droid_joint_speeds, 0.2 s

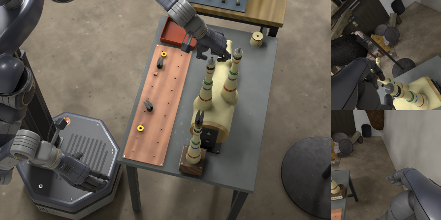R joints 99 43 -47 132 67 -100 42, 351 -337 442, 25 43 -87, 87 -50 0, 96, tips 15 -12 123, 21 106 124, 4 106 125, -13 107 122, -28 104 102. L joints 24 84 -64 78 48 -90 49, 624 121 465, 0 -1 -100, -99 -10 0, 19, tips 17 -23 107, 17 -70 108, 6 -44 65, -10 -41 58, -22 -41 53. Torso joints 678. Base. Camera 685 -826 1847, -11 46 -88, 97 25 1

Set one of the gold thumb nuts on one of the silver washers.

[0.00, 0.00, 0.00, 0.00, 0.00, 0.00, 0.00, 0.00, 0.000, 0.000, 0.000, 0.000, 0.000, 0.000, 0.000, 0.000, 0.000, 0.000, 0.000, 0.000, 0.000, 0.000, 0.000, -0.07, 0.22, 0.17, -0.12, 0.12, -0.18, -0.10, 0.72, 0.000, 0.000, 0.000, 0.000, 0.000, 0.000, 0.000, -0.003, 0.010, 0.000, 0.005, 0.000, 0.000, 0.005, 0.000, 0.000, 0.000, 0.000, 0.00]
